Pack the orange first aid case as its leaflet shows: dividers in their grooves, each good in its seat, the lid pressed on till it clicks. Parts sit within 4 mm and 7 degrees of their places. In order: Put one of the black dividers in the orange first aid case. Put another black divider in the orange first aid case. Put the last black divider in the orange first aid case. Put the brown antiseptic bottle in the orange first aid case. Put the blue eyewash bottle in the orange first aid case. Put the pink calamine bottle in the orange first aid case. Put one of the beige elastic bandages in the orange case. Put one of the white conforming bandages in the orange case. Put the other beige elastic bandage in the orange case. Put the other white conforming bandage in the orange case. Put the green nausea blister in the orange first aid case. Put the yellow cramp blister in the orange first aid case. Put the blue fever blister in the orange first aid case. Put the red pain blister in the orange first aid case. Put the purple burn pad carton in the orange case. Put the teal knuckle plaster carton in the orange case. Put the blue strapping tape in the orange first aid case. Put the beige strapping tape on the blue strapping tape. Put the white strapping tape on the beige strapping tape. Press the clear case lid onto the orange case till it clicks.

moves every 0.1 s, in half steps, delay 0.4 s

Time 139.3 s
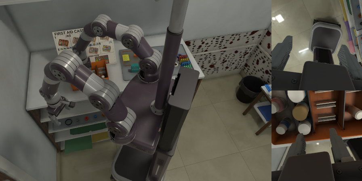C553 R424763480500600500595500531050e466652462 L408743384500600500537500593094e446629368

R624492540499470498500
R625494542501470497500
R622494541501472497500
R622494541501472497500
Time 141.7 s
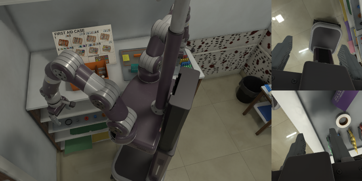C553 R585764512499600500502500600050e564648484 L408743384500600500537500593094e445629368

R527502497499494498500
hold
R502498499501500497500
R500498500
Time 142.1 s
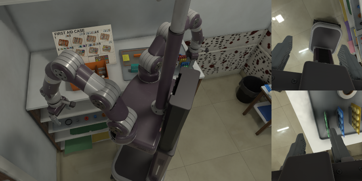C553 R608767511499600500487500599050e576656482 L408743384499600500537500593094e445629368

hold
hold
hold
hold
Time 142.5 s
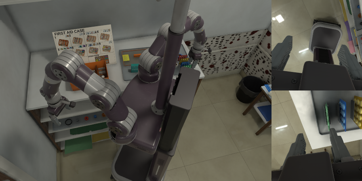C553 R612767511500600500484500599050e577657482 L408743384499600500537500593094e445629368

R497498499
hold
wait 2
R491512515500500500478
R483524531
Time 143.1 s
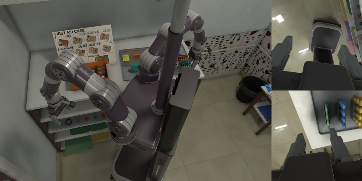C553 R611767511500600500484500599050e577657482 L408743384499600500537500593094e445629368

R480534535500498500500
R483540527
R490540513
R496532502
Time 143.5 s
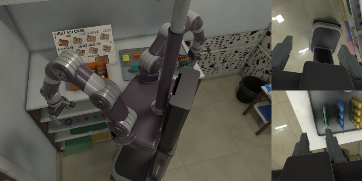C553 R610769513500600500484500599028e577658483 L408743384499600500537500593094e445629368

R498524496
R499516498
R500508500
hold
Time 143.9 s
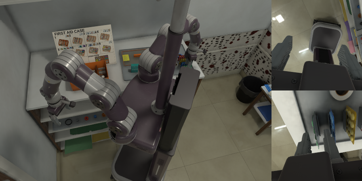C553 R608778518500600500483500599028e577666488 L408743384499600500537500593094e445629368

hold
R499498498500500500472
hold
hold
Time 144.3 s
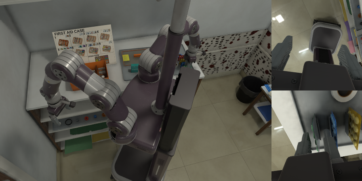C553 R608781519500600500483500599028e577669488 L408743384499600500537500593094e445629368

hold
hold
hold
R499474498
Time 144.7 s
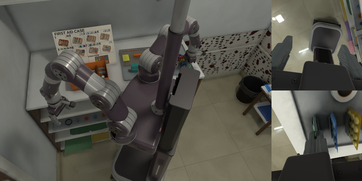C553 R608781519500600500483500599003e577669488 L408743384499600500537500593094e445629368

R499450498
R499430498
R499422498
R499420498
R495422498
R470432496
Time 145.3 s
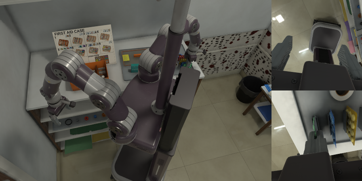C553 R608776519500600500483500599003e576665487 L408743384499600500537500593094e445629368

R437448490
R401470484
R377488481
R367496479
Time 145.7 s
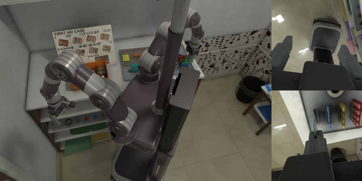C553 R607760518501600500483500599003e573653484 L408743384499600500537500593094e445629368

R367498479499498503500
R369500478
R366500477
R368498476
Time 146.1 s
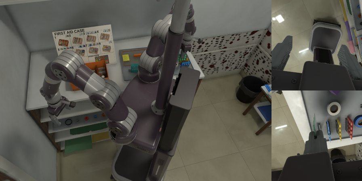C553 R588753516501600500483500599003e561641482 L408743384499600500537500593094e445629368

R368498476
R369498478499498503500
R369500478
R369500478499498503500
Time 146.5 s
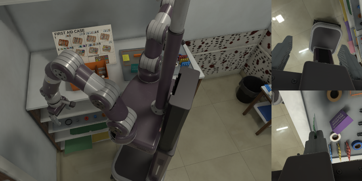C553 R560753512501600500483500599003e546635481 L408743384499600500537500593094e445629368

R371500477
R371500477500498504500
R368500476502498504500
R369502478
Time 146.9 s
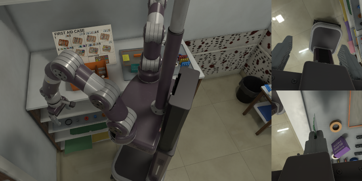C553 R531753507501600500482500598003e529632480 L408743384499600500537500593094e445629368

R371504477499498503500
R371504477
R368504476500498504500
R370504475
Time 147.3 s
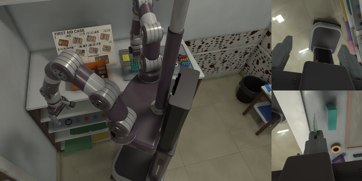C553 R503753503501600501481500598003e511632478 L408743384499600500537500593094e445629368

R369504474499498503500
R367506474499498503500
R370506475
R378506479500498504500
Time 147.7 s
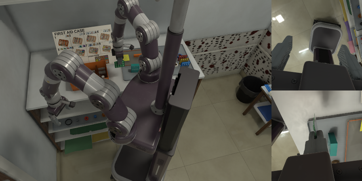C553 R478754499501600500480500598003e494635474 L408743384499600500537500593094e445629368

R389504480
R415504484
R442502488
R473500494
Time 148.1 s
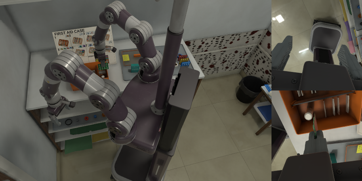C553 R447756493501600500479500598003e479642470 L408743384499600500537500593094e446629368

hold
hold
R502498499
hold
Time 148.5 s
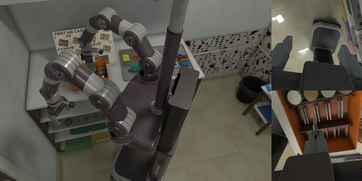C553 R428757490500600500478500598003e469648467 L408743384499600500537500593094e446629368

hold
R503508501502498499500
R503522501
R503536501
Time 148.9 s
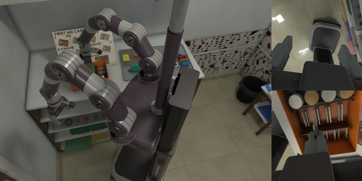C553 R427757489499600500478500598003e469649467 L408743384499600500537500593094e446629368

R502544499
R502550499
R502550499
R504540498
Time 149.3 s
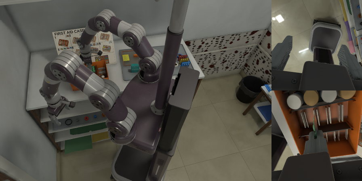C553 R427760490500600501477499597003e468650467 L408743384499600500537500593094e446629368

R504526498
R504512498
hold
hold
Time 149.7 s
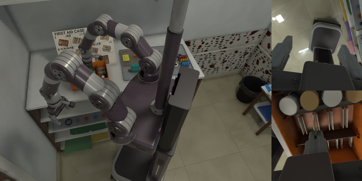C553 R427771490500600501477499597003e465658469 L408743384499600500537500593094e446629368

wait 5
R504500498
R504504498
R502508499
R502510499
R502510499
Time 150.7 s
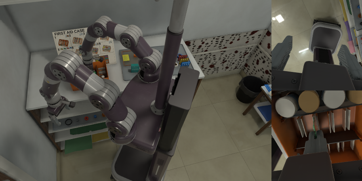C553 R427774490499600501477499597003e464661470 L408743384500600500537500593094e446629368

R502510499501498502500
R502510499
R502508499
R502508499
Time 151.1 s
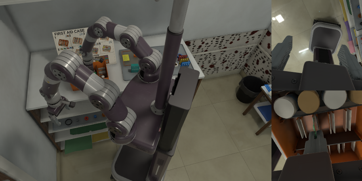C553 R427776490499600501477499597003e464662470 L408743384499600500537500593094e446629368

R501510497
R501510497
R504510498
R504508498
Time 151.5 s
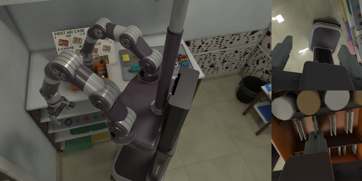C553 R427778490499600501476499597003e463664470 L408743384499600500537500593094e446629368

hold
R502498499
hold
hold
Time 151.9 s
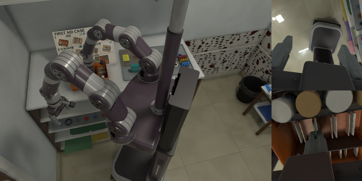C553 R427780490499600501476499597003e463666470 L408743384500600500537500593094e446629368

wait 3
R502498499500500500510
R499498498502500499509
hold
R502498499
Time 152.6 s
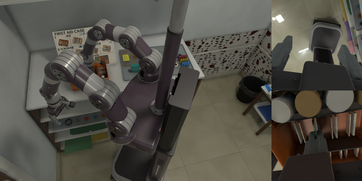C553 R427781490499600501476499597003e463666471 L408743384500600500537500593094e446629368

hold
hold
R502478499
R502458499
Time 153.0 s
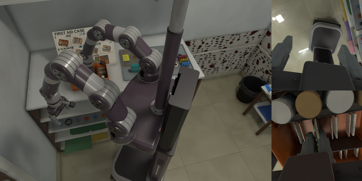C553 R427781490499600502476498597012e462666470 L408743384500600500537500593094e446629368

R502440499
R506434499500500500538
R527438506
R556448513
R588468523497502499500
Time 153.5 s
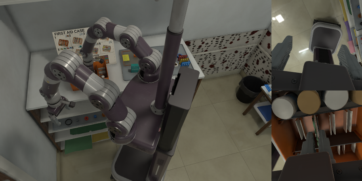C553 R427775490499600502476498597012e463663470 L408743384500600500537500593094e446629368

R611486531
R623494532499502498500
R623494532
R625494531499502498500
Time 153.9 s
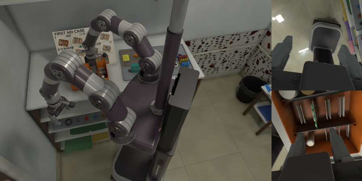C553 R435763492498600502476498597050e470651469 L408743384500600500537500593094e446629368

R625496531499504498500
R625496531
R623494532501502497500
R624496530501502497500
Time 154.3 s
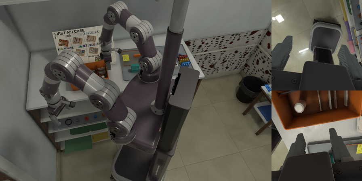C553 R461762499498600501478499598050e483644476 L408743384500600500537500593094e446629368

R623496528
R625496527501502497500
R624498525
R626500524499502498500
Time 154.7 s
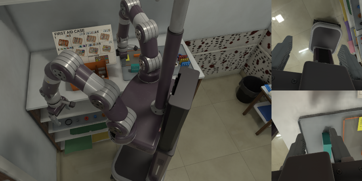C553 R487761507498600501480499598050e499640482 L408743384500600500537500593094e445629368

R626502524
R625504522501502497500
R624506521
R627508522
